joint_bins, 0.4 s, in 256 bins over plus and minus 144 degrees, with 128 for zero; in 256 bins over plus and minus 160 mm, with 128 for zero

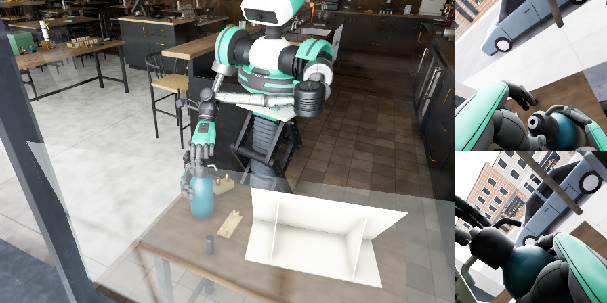R joints 20 11 -42 65 -21 23 130, 520 76 126, 10 99 0, 99 -10 1, 88, tips 16 -12 123, 21 91 126, 4 91 126, -12 91 122, -27 94 107. L joints 85 27 -93 98 47 -92 104, 521 70 242, 1 -1 -100, -85 -52 0, 51, tips 15 -14 124, 23 -80 125, 6 -80 125, -10 -40 66, -22 -39 59. Torso joints 376. Base. Camera 1123 704 802, -66 -55 -52, -65 76 2

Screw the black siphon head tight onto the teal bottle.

128 128 128 128 128 128 128 192 128 128 128 128 128 128 128 128 128 128 128 128 128 128 128 126 127 127 127 126 129 129 112 128 131 128 128 132 128 128 132 128 128 128 128 128 128 128 128 128 128 128
